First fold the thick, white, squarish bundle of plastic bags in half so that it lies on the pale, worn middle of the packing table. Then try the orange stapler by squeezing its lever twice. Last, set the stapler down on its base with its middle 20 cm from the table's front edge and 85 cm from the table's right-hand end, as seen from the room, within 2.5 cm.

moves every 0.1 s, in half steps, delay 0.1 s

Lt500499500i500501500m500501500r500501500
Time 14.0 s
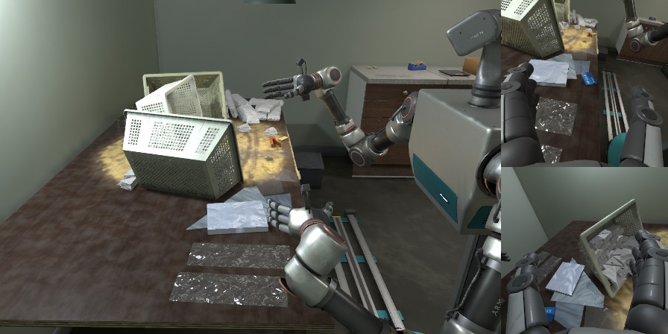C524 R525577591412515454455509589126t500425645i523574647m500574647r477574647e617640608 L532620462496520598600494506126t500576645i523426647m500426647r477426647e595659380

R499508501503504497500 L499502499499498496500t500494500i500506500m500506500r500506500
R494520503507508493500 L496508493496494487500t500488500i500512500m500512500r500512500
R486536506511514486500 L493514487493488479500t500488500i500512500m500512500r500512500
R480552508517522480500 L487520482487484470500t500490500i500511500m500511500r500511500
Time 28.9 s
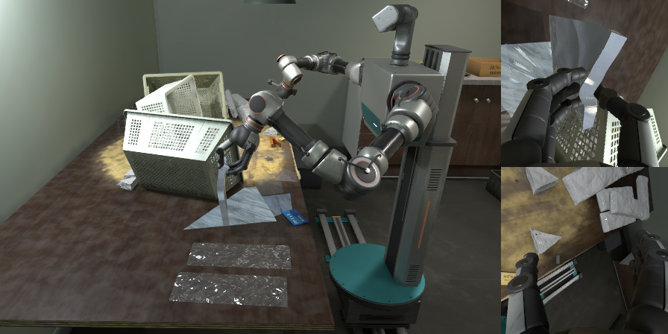C524 R540624744480572566527439575126t500425645i523574647m500574647r477574647e604579771 L483621527449586495415449491014t500519644i523493645m500487645r477495644e573612489

hold
hold
hold
hold
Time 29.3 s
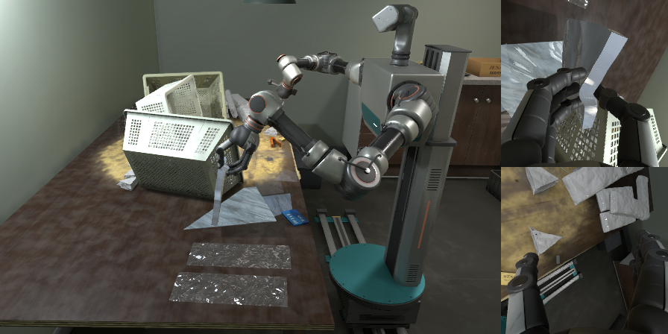C524 R540624744480572566527439575126t500425645i523574647m500574647r477574647e604579771 L483621527449586495415449491014t500519644i523493645m500487645r477495644e573612489

hold
hold
hold
hold
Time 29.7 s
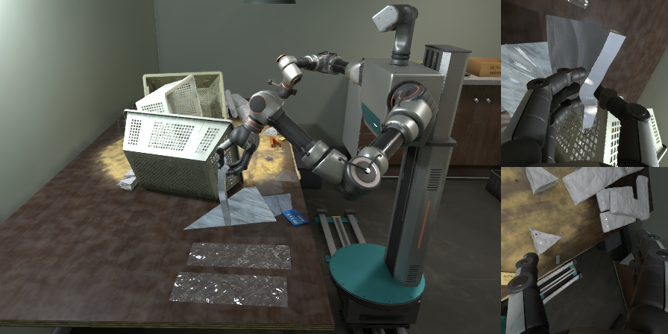C524 R540624744480572566527439575126t500425645i523574647m500574647r477574647e604579771 L483621527449586495415449491014t500519644i523493645m500487645r477495644e573612489

hold
hold
hold
hold
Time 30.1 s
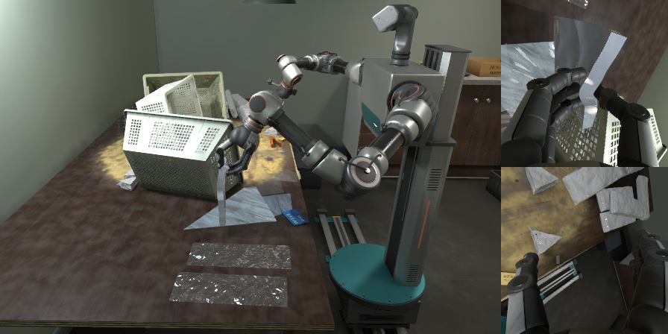C524 R540624744480572566527439575126t500425645i523574647m500574647r477574647e604579771 L483621527449586495415449491014t500519644i523493645m500487645r477495644e573612489

hold
hold
hold
hold
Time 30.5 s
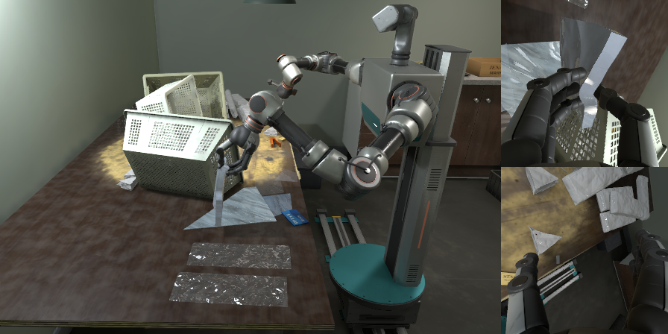C524 R540624744480572566527439575126t500425645i523574647m500574647r477574647e604579771 L483621527449586495415449491014t500519644i523493645m500487645r477495644e573612489

hold
hold
hold
hold
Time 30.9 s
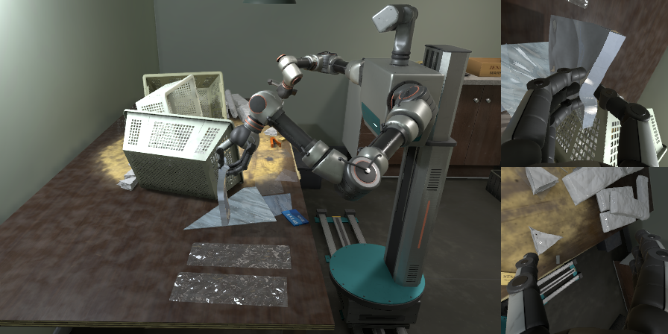C524 R540624744480572566527439575126t500425645i523574647m500574647r477574647e604579771 L483621527449586495415449491014t500519644i523493645m500487645r477495644e573612489

hold
hold
hold
hold
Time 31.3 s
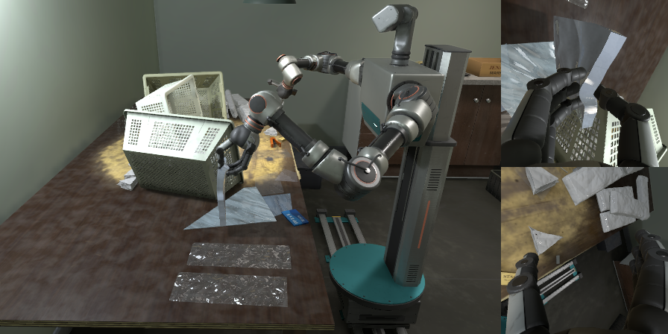C524 R540624744480572566527439575126t500425645i523574647m500574647r477574647e604579771 L483621527449586495415449491014t500519644i523493645m500487645r477495644e573612489

hold
hold
hold
hold
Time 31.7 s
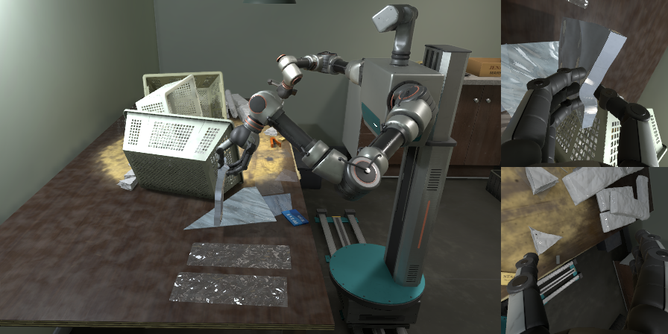C524 R540624744480572566527439575126t500425645i523574647m500574647r477574647e604579771 L483621527449586495415449491014t500519644i523493645m500487645r477495644e573612489

hold
hold
hold
hold
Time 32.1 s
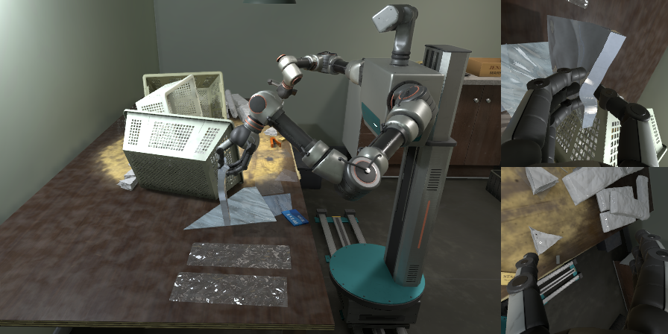C524 R540624744480572566527439575126t500425645i523574647m500574647r477574647e604579771 L483621527449586495415449491014t500519644i523493645m500487645r477495644e573612489

hold
hold
hold
hold
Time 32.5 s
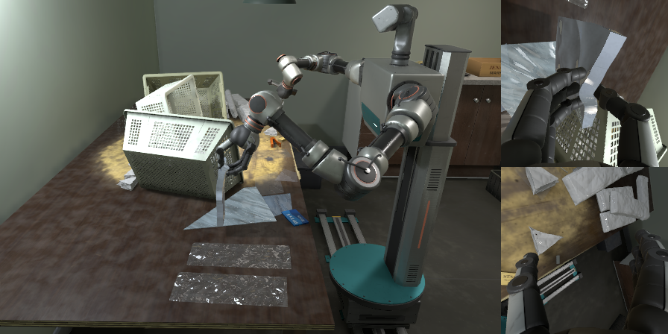C524 R540624744480572566527439575126t500425645i523574647m500574647r477574647e604579771 L483621527449586495415449491014t500519644i523493645m500487645r477495644e573612489

hold
hold
hold
hold
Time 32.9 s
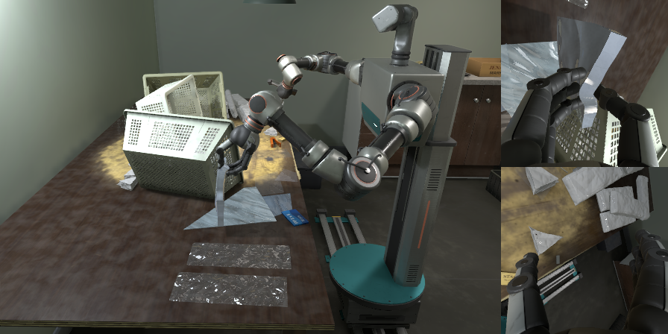C524 R540624744480572566527439575126t500425645i523574647m500574647r477574647e604579771 L483621527449586495415449491014t500519644i523493645m500487645r477495644e573612489

hold
hold
hold
hold
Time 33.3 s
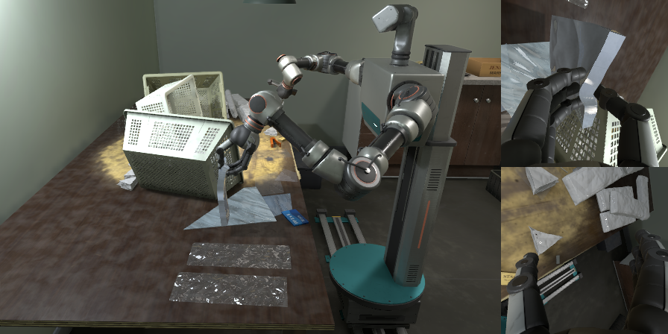C524 R540624744480572566527439575126t500425645i523574647m500574647r477574647e604579771 L483621527449586495415449491014t500519644i523493645m500487645r477495644e573612489

hold
hold
hold
hold
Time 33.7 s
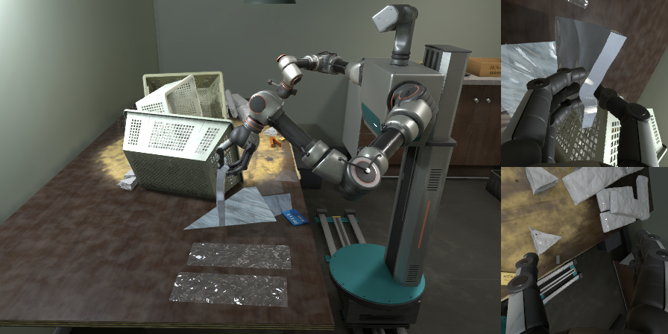C524 R540624744480572566527439575126t500425645i523574647m500574647r477574647e604579771 L483621527449586495415449491014t500519644i523493645m500487645r477495644e573612489

hold
L513496507
L527496513
L541496518500502500500
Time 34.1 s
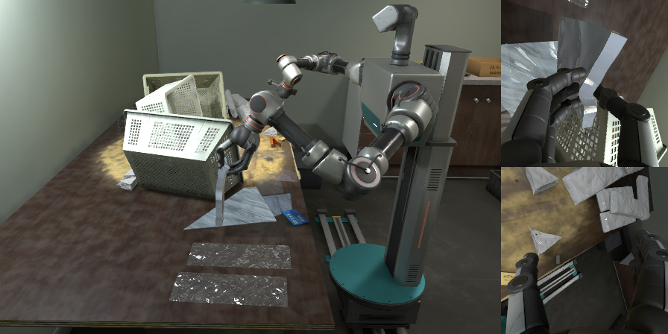C524 R540624744480572566527439575126t500425645i523574647m500574647r477574647e604579771 L484621528449586495415449491014t500519644i523493645m500487645r477495644e574612489

L555494524500504500500
L569494533500504500500e523498480
L579496543499506499500e523486475
L581496555500506497500e514478477
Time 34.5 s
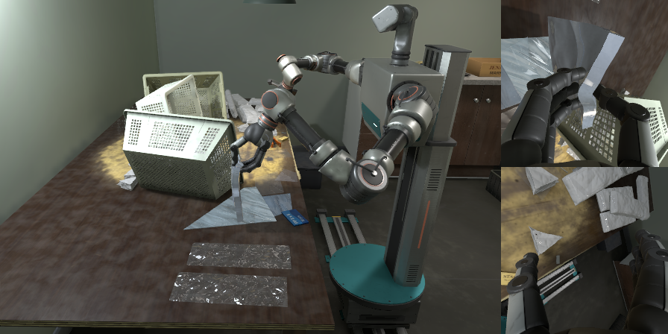C524 R540624744480572566527439575126t500425645i523574647m500574647r477574647e604579771 L496621533449586496415449492014t500519644i523493645m500487646r477495644e578613486

L578494567501506499500e501466484
L569494578501506499500m500519493e484460496
L562496585501506499500e469454508
L551498591500506500500e453454524
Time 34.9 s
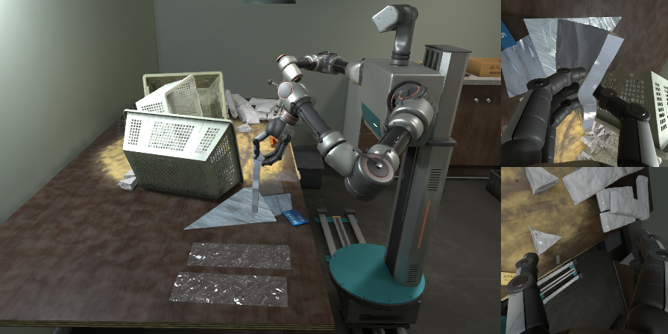C524 R540624744480572566527439575126t500425645i523574647m500574647r477574647e604579771 L513620547449586498414449496014t500518643i523493645m500486646r477495644e578606482

L544498595500506500500e443454534
L538496598e435450545
L535496600501504499500e431446558
L530498600t500472485e431442569
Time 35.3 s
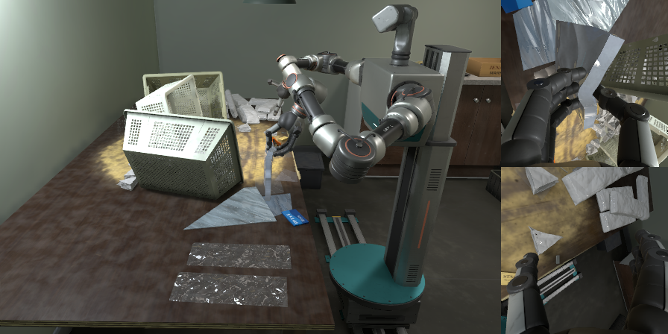C524 R540624744480572566527439575126t500425645i523574647m500574647r477574647e603579771 L523620567449586499414449498014t500518643i523493645m500486646r477495644e566596490

L524498600500504500500e433438578
L518500603500504500500e438434588
Re500502500 L513500603501504499500e445442592
L508500602e453446598
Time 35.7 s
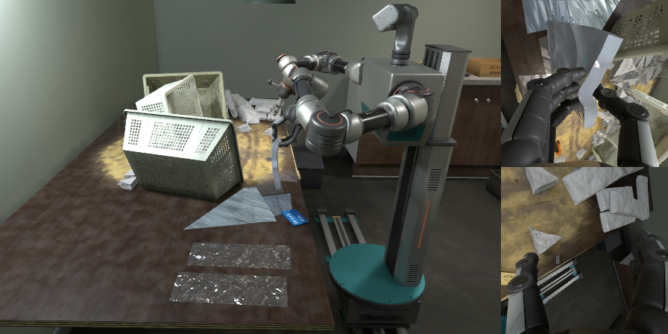C524 R540624744480572566527439575126t500425645i523574647m500574647r477574647e603578771 L529621590449586500414449500014t500518643i523493645m500486646r477495644e551583508

L503502602t500472485r500511495e460466605
L497502602e467486606
L494504602e474500605
L491502599e483500593
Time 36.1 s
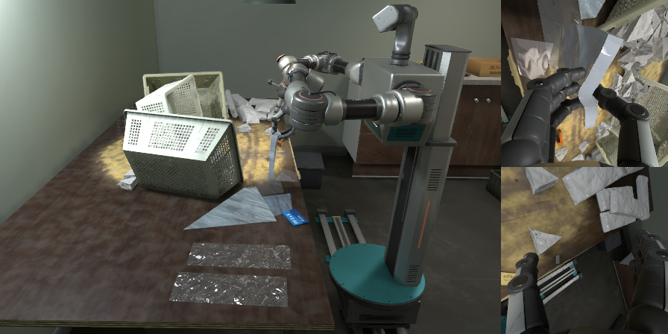C524 R540624744480572566527439575126t500425645i523574647m500574647r477574647e603579771 L530622613450587500413450501014t500518643i523493645m500486646r477495644e542575531

L490502592
L490500578500502503500
L493500564
L493506549
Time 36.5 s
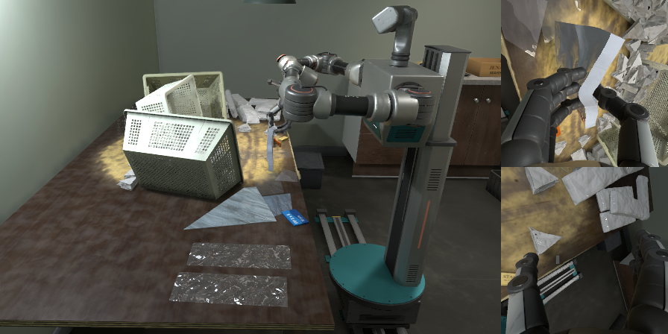C524 R540624744480572566527439575126t500425645i523574647m500574647r477574647e604580771 L528623633450587500413450501014t500518643i523493645m500486646r477495644e540575552

L486508537
L476514521
L469520508
L465518504
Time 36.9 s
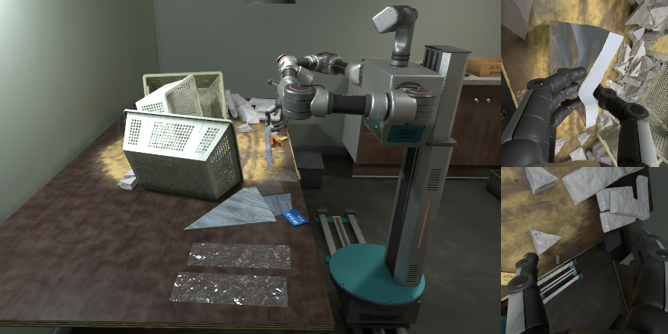C524 R540624744480572566527439575126t500425645i523574647m500574647r477574647e604580771 L524625642450587500413450501014t500518643i523493645m500486646r477495644e540577559

L462514501
L460512500
L462512499
L465514499501502504500
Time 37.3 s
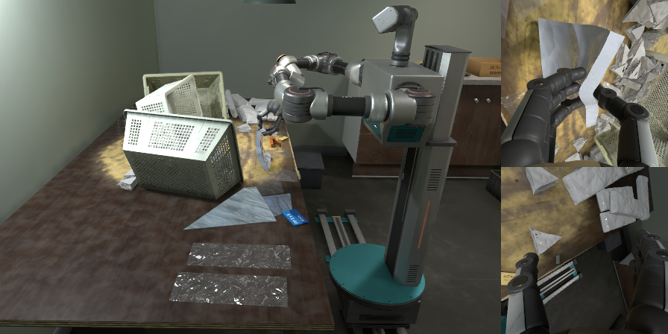C524 R540624744480572566527439575126t500425645i523574647m500574647r477574647e604580771 L516629642450587500413450501014t500518643i523493645m500486646r477495644e540579559

L467514499500502506500
L472516500499500507500
L476518501500500508500
L479516501501500507500m500520492
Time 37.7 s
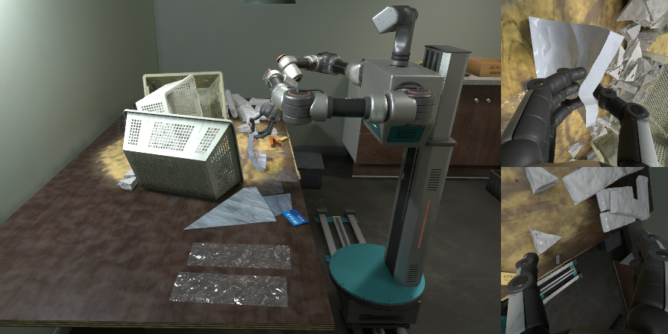C524 R540624744480572566527439575126t500425645i523574647m500574647r477574647e604580771 L508633642448585500415448501014t500518643i523493645m500486646r477495644e540581559

L483512500501500507500
L490506499500502506500
hold
hold
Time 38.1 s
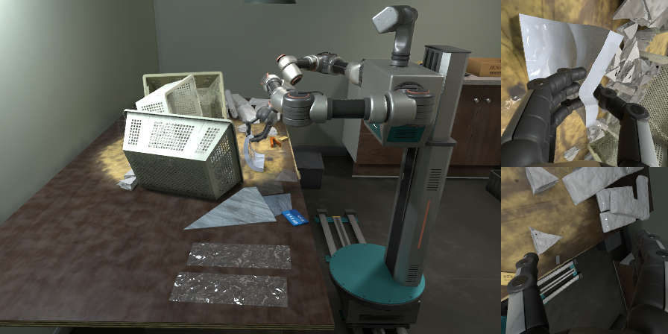C524 R540624744480572566527439575126t500425645i523574647m500574647r477574647e604580771 L504636643444583501417444501014t500518644i523493645m500486646r477495644e540583559

hold
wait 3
L504502499500500508500
L510510499501502516500
L513514499503504520500
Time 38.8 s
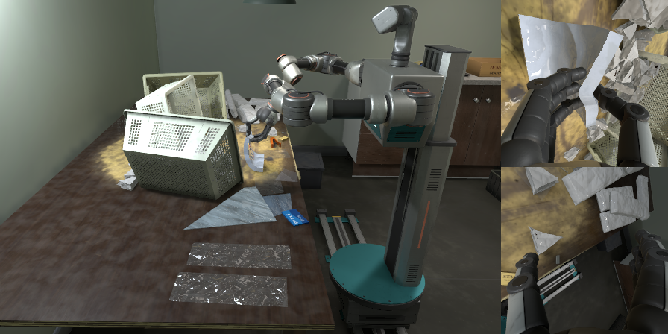C524 R540624744480572566527439575126t500425645i523574647m500574647r477574647e604580771 L504637642442582501418442501014t500518644i523493645m500486646r477495644e540583559

L514518497504504521500t500471484i500513494
L514518497504504524500
L514520497503502525500
L514522497503502525500
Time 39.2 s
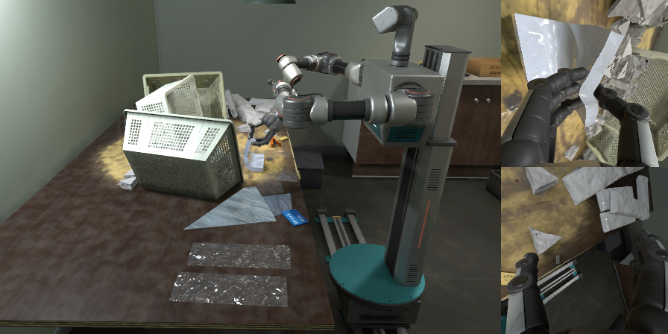C524 R540624744480572566527439575126t500425645i523574647m500574647r477574647e604580771 L507641642430572505428430502014t500518644i523494645m500487646r477496644e540585557

L513522499501502524500
L511522500500502525500
L511522500501502527500e503500525
L511522500500500525500e501484535
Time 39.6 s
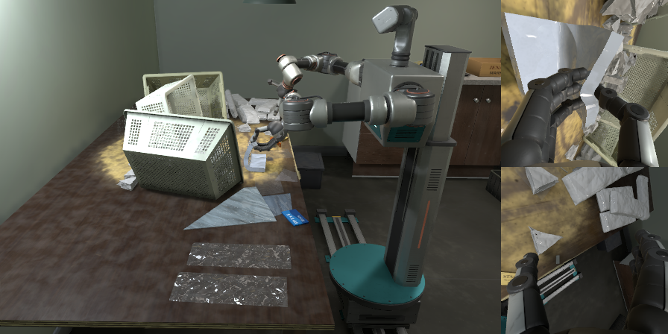C524 R540624744480572566527439575126t500425645i523574647m500574647r477574647e604580771 L509645642418557507443418501014t500519644i523495644m500487646r477496643e540588559

L513522501500500525500e501482541
L511522500501500524500e506488548
L510520501500500523500e507490550
L508516500500500520500e508496545
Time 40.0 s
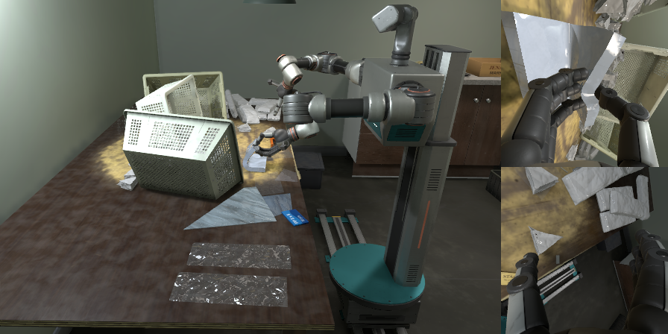C524 R540624744480572566527439575126t500425645i523574647m500574647r477574647e604579771 L511650642409541508459409500014t500519644i523496643m500488645r477497643e541585567

L506512500500500514500e507500533
L503506500500500508500e503498517
hold
L501500499t500469483
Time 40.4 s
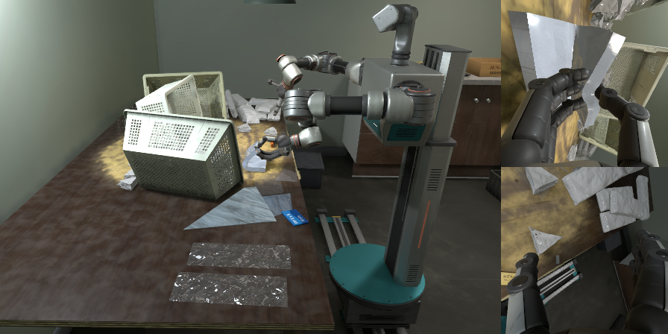C524 R540624744480572566527439575126t500425645i523574647m500574647r477574647e604579771 L512653642405531509469405500014t500520645i523497643m500488645r477498643e543584574

hold
hold
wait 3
L500498500t500471484i500508496m500516494r500506497e500490506
L500496500t500482492i500498500m500507498r500497501e501486510
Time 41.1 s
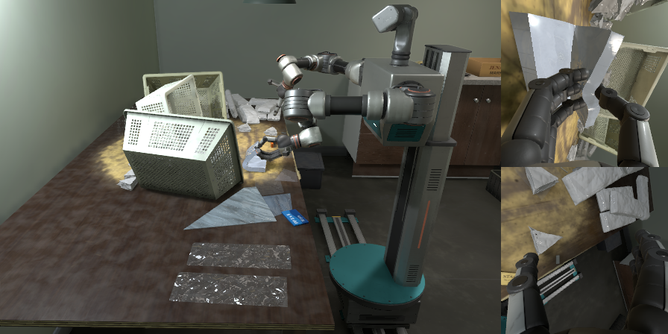C524 R540624744480572566527439575126t500425645i523574647m500574647r477574647e604579771 L512653642405531508469405500014t500520645i523496643m500488645r477498643e543584574

L500494500t500499499i500485503m500493501r500483504e503480514
L501494501t500508500i500479503m500487501r500478504e500480511
L503494500500500500500t500510501i500480503m500487501r500479503e500488506
L506492500t500510501i500487501m500489500r500487501
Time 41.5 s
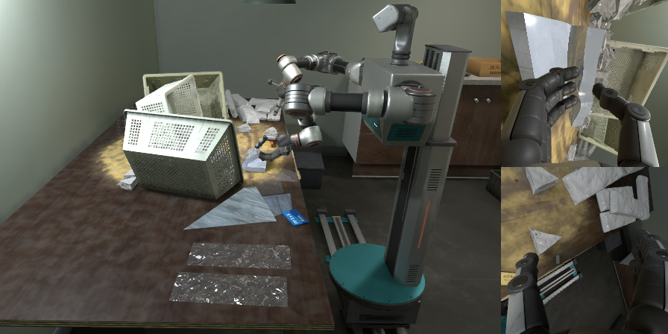C524 R540624744480572566527439575126t500425645i523574647m500574647r477574647e604579771 L513652642405531509469405500025t500521644i523481646m500479647r477481646e543580577

L508492500t500505500i500495500m500496500r500495500
L511496500i500499500m500500499r500500499
L517496500i500501500m500502500r500502500
L525496500
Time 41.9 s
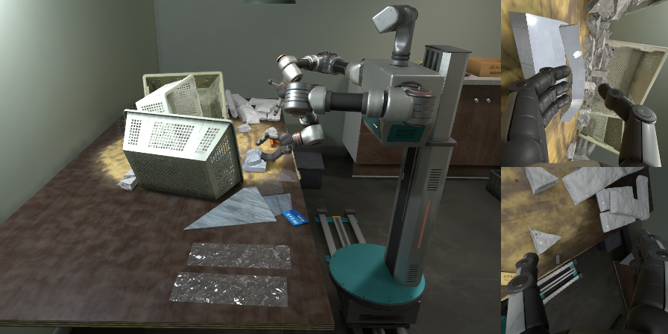C524 R540624744480572566527439575126t500425645i523574647m500574647r477574647e604579771 L515650641405531508469405500038t500528645i523472647m500472646r477473646e543579577

L531492500499500496500t500499500r500501500
L534488500500500492500i500501500
L534480500500500486500
L528474500500500480500
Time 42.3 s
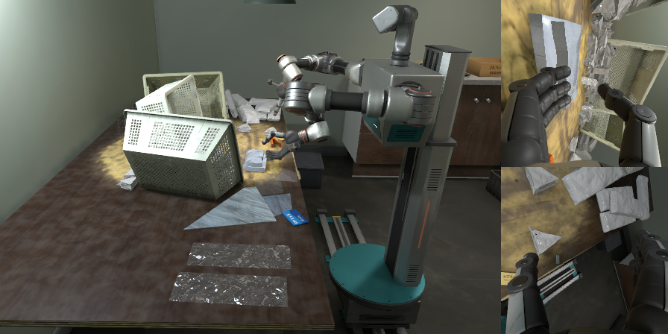C524 R540624744480572566527439575126t500425645i523574647m500574647r477574647e604579771 L522648641407535509465407501037t500528644i523473647m500473647r477474647e543578578

L521466499500498475500
L517462500499500470500
L508462500499500470500e494464460
L503466500501500473500e497470469
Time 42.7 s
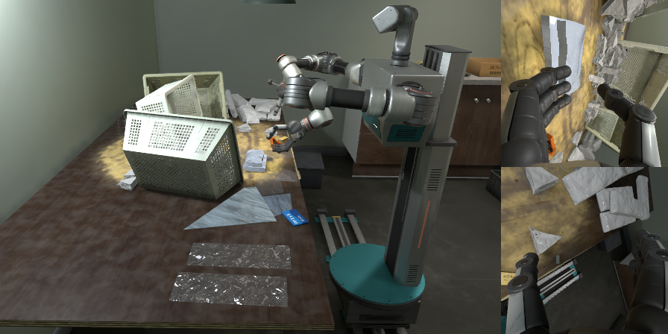C524 R540624744480572566527439575126t500425645i523574647m500574647r477574647e604579771 L527641641416554508446416501036t500527644i523474647m500474647r477474647e542573571

L501480501501500484500e499484482
Le499498490
hold
hold
